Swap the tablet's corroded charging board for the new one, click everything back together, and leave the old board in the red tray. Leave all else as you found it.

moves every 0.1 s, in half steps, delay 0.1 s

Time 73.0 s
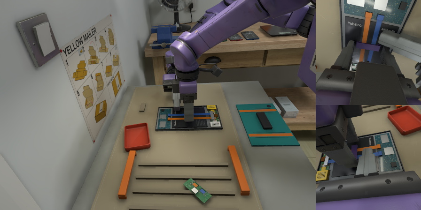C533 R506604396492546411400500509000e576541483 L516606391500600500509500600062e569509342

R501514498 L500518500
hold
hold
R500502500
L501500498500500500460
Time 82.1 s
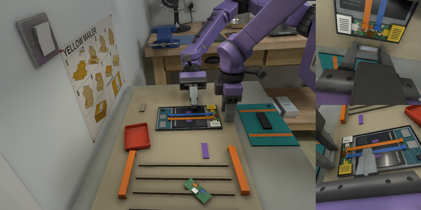C533 R521604397492545411400500509000e584538491 L547610389499600500510500600047e583497339

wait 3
L494488500499500502500
L484476502500500506500
L463468507500500515500e514490497
L441468513503500525500e509494499
L425474515503498531500e501500503
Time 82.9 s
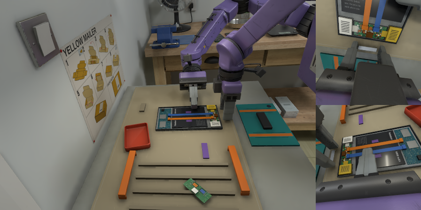C533 R521604397492545411400500509000e584539491 L544607390495600501510500600047e584496339

L420482517504498534467e499504508
L429494515503498529500e495508513
L446504511501500524500e494510515
L467506506e496508511
L483504504501500509500
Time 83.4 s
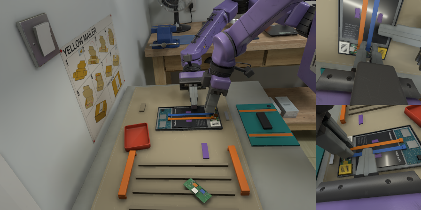C533 R521604397492545411400500509000e584538491 L532605392478597502509500600014e583497340

R500500500
hold
L500500500
hold
R500502500 L500502500
R500508500 L502508501
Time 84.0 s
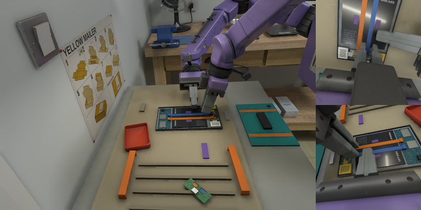C533 R521604397492545411400500509000e584539491 L529605393474597502509500600014e583497341

R500514500 L502514501e489506500
R500514500 L502518501e486508499
L500518500e482510497
hold
hold
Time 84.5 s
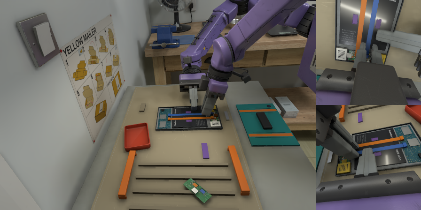C533 R521606397492545411400500509000e583540491 L530608393474597502509500600014e582498341

L500502500
hold
L500502500500500500486
hold
hold
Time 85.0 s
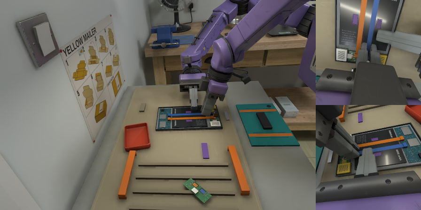C533 R521606397492545411400500509000e583540491 L530608393474597502509500600009e581499341

hold
R500502500 L500500500
R500508500 L500498500
R500514500 L500494500
R500518500 L500488500
R502522501 L500482500
R502524501 L498478499
R500522500 L496478500
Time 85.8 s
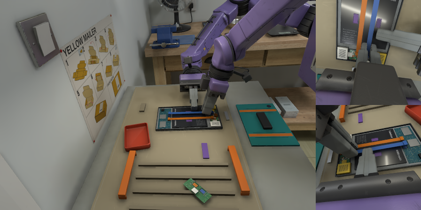C533 R521606397491544411400499509000e583540491 L530606393474596502509500600009e581498341

R500514500 L496484500
R500504500
R500502500
hold
hold
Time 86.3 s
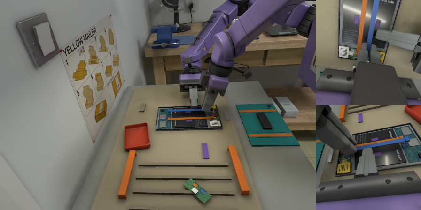C533 R521606397492544411400500509000e584540491 L530604393474597502509500600009e582497339

hold
R496498494503496499500 L496490488
R492494488500490500500 L490484472
R487490480500484500500 L477484444
R484488474500480500500 L467492416499502497500
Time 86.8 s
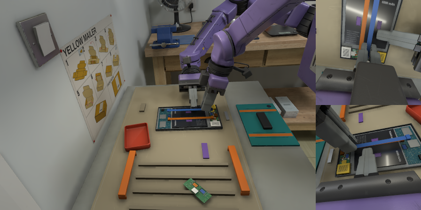C533 R521605397494545411400500506000e583540490 L529603391474597503509500600009e582497338

R484490474500480500500 L460506396e480496427
R487494478500484500500 L457520388e473504427
R491498486500490500500 L462534396e474508440
R495498491500494500500 L470540415498502499500
L481538445
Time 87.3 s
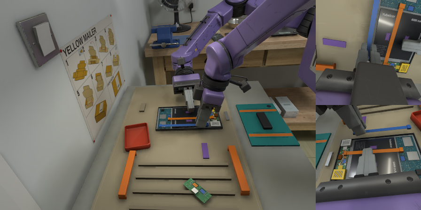C533 R518604392504545411400500496000e577540484 L521605372475597503510500599009e579496325

R500500500 L489532470
hold
L498512495500500500510
L501504498500500500505
hold
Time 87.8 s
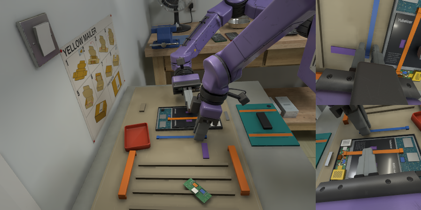C533 R518604392505545411400500495000e577540483 L519610367475597502511500599019e576498323

hold
L500500500
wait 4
L502484505
L507470516
L520460542499498502500
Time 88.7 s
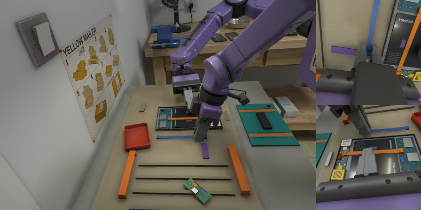C533 R518604392505545411400500495000e577540483 L520610367475597502511500599014e576498323

L533462569
L545474591501498503500
L548486601502498501500e521498560
L541502585502498501500e513504555
L530512564
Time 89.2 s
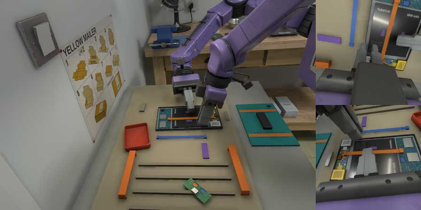C533 R518604392505545411400500495000e577540483 L525604379474597502510501600014e581495330

L519514538
hold
hold
hold
hold
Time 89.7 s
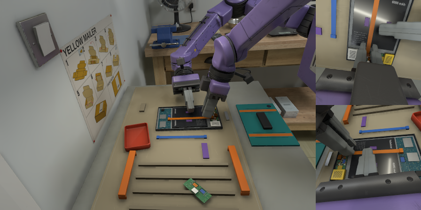C533 R518604392505545411400500495000e577540483 L529605387474597502509500600014e582496336

hold
R500506500 L500506500500498500500
R499514502500498500500 L500512500
L499518502
R499510502 L499518502
L500514500
hold
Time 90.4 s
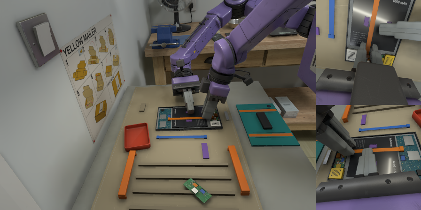C533 R518606393505545411400500494000e576541483 L529608388474597502508500600014e581497338

hold
hold
L500500500500500500486
hold
hold
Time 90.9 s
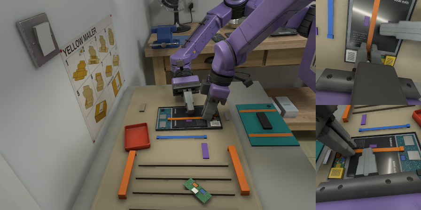C533 R518606393505545411400500494000e576541483 L529608387474597502508500600009e581498338

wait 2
R502508501e499508502 L500496500
R500514500e499512502 L500494500
R502518501e497514501 L500488500
R502522501e499512502 L500480500
L498478499
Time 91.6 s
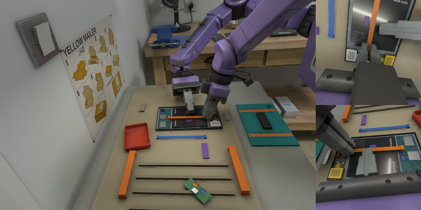C533 R518606392505544411400499494000e576542483 L530607387474597502508500600009e581497338

L496480500
R499512502 L496484500
R499504502
R500502500
hold
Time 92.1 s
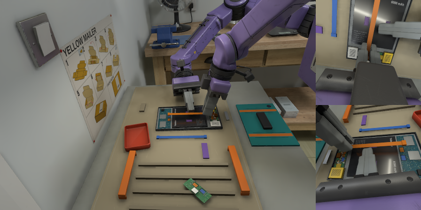C533 R518606393505544410400499494000e576543484 L529604387474597502508500600009e582496336

hold
hold
hold
L495490491500498500500
L487478480500494500500
L471472454500488500500
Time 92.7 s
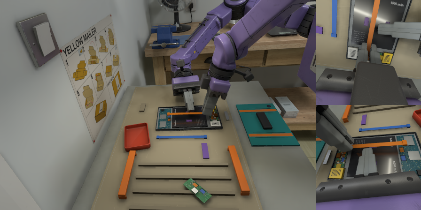C533 R518606393505545411400500494000e576542484 L529604387474597502508500600009e582496336

L457474431500484500500
L442484408501478498500
L434496396499476497500e480504447
L432514391498474499500e472512452
L435530394498476499500e468518461
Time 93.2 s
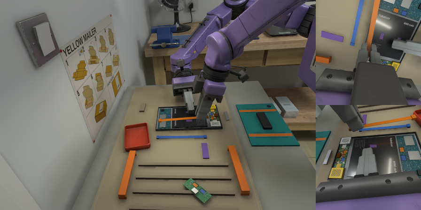C533 R518606393505545411400500494000e576542484 L521599375475597500498499600009e582495328

L446546414498480499500
L461552437500486500500
L476548462
L488538482
L497524492499498502500
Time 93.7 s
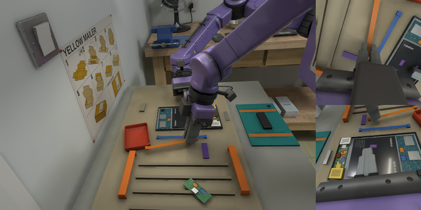C533 R518606392505545411400500494000e576542484 L511607359476597496485500599009e575498323

L501512498500498500510
L500506500500498500506
L500502500
L500500500500500500500
L500500500
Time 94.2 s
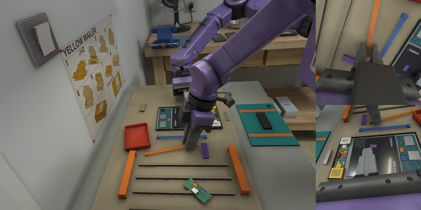C533 R518606393505545411400500494000e576542484 L511610358475597496484500599015e574500324

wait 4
L505482504
L514466514501502498500
L535454542501508492500
L560454571501514486500
L576462600501518481500e512492509
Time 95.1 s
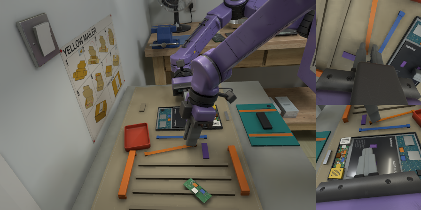C533 R518606392505545411400500494000e576542484 L514605361477597497486500599015e577497323

L584472618502520479514e502500522
L584484629501520477500e491512538
L579494635501520477500e482522551
L571506634501520477500
L562516630502520479500
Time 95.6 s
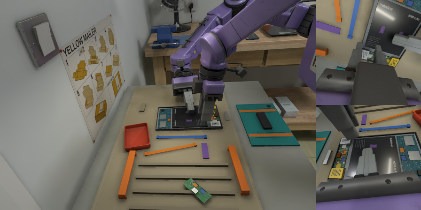C533 R518606392505545411400500494000e576542484 L527601381489599499497501600029e577498328

L546528605500516483500
L532534575501512487500
L517528543
hold
hold
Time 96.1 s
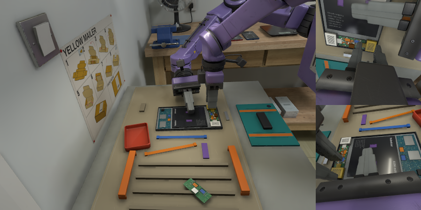C533 R518606393505545411400500494000e576542484 L536605400499600500507501600029e572505340

hold
hold
L500512500
L500520500
L500520500
hold
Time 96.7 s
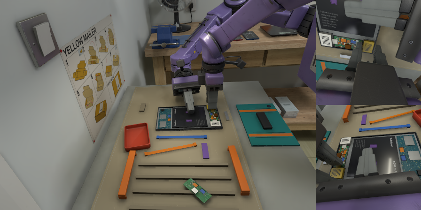C533 R518606393505545411400500494000e576542484 L537607401500600500508500600029e572506341

hold
hold
L500500500500500500471
hold
hold
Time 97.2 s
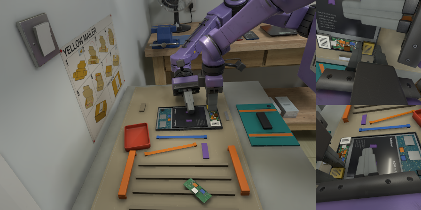C533 R518606393505545411400500494000e576542484 L537609401500600500508500600024e571507341

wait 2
R500508500 L500498500
R500512500 L500494500
R500518500 L500488500
R502522501 L500482500
L498474499
L498468499
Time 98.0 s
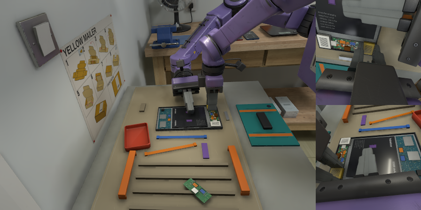C533 R518606392505544410400499494000e576543484 L537609401500600500508500600023e572507341

R499512502
R497504501 L494492500
R497502501 L496498500
hold
hold
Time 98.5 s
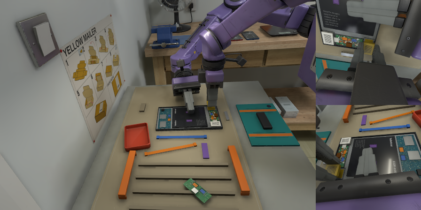C533 R518606393505544410400500494000e577543484 L536605401500600500508500600023e573505340

hold
hold
L498488488
R501500498502502501500 L496478473
R505496493502506501500 L491474441500502500500e503478445
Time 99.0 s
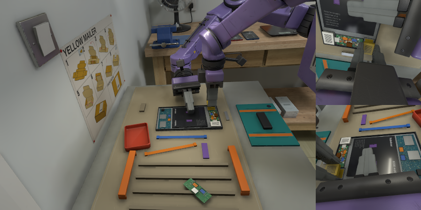C533 R518606393505545411400500494000e576542484 L536604401500600500508500600023e573505340

R508492486500510500500 L490480412
R513488477500516500500 L485490386
R516488472500518500500 L485502371
R516490472500520500500 L487514366
R514496475500516500500 L487526370501502498500e502494410
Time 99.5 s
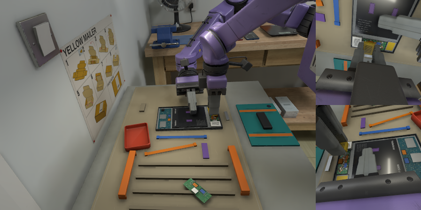C533 R520604389498545411400500502000e578540485 L534601383500600500509500600023e574500327

R509498484500512500500 L490536386e496504423
R506500491 L489542409e491510442
L493540441e489510468
L496534466e490510487
L499522487e492506499
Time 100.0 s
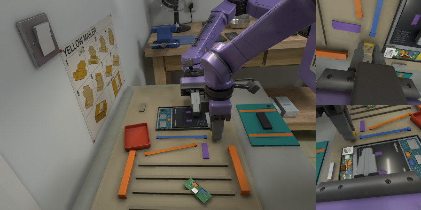C533 R521604387492545411400500508000e579539486 L532608364501600501509499600023e573500313

L501512496499500502510e495504502
L501506498499500502506e497502501
Le499500502
L500500500
hold
hold
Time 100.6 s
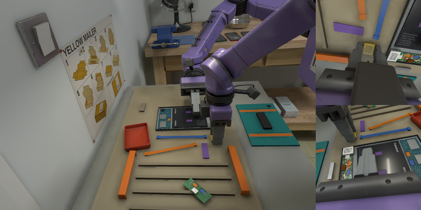C533 R521604387492545411400500508000e579539486 L532610363500600500510500600029e572501313

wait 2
L503486510
L504474523
L510468551
L514472577500498500500
L517488582
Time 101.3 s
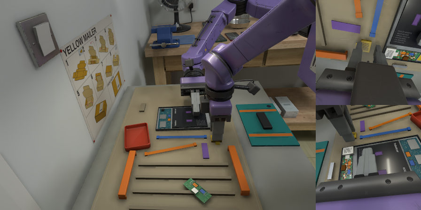C533 R521604387492545411400500508000e579539486 L532607366500600500510500600029e573500314

L514500572
L510508545
hold
hold
hold
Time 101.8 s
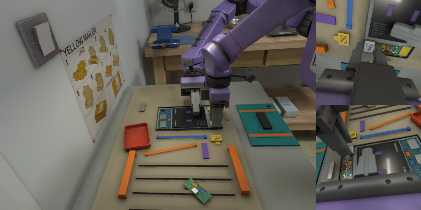C533 R521604387492545411400500508000e579539486 L535606378500600500509500600029e573500323

L499500502
hold
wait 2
R500508500 L500510500
R500514500 L502518501
R500514500 L502518501
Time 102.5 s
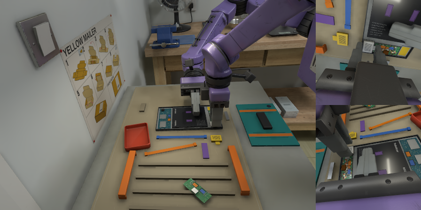C533 R521604387492545411400500508000e579539486 L535607378500600500509500600029e573500323

hold
R501504498 L501504498
hold
L501500498500500500471
hold
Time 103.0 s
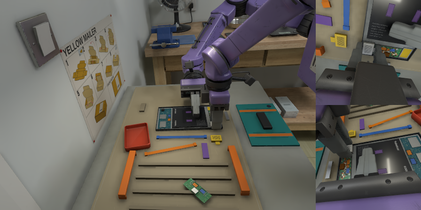C533 R521606387492545411400500508000e579540486 L535609378500600500509500600029e572501324

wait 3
R500508500 L500498500
R500512500 L500494500
R500518500 L500488500
R500522500 L500480500
L500474500e505494487
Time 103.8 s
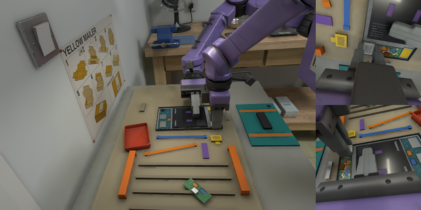C533 R521606387492544411400499508000e579541486 L535608378500600500509500600023e573500324

L498476499e505496487
R499512502 L496484500
R497504501
R499502502
hold
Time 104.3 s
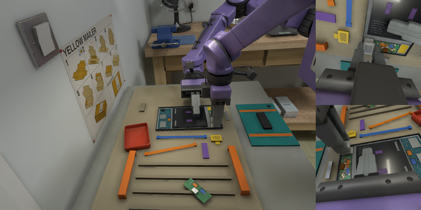C533 R521606387492544410400499508000e579541487 L535604378500600500509500600023e574500322

hold
hold
R501492509 L505496487
R501480524 L512494470
R505466547 L524498445
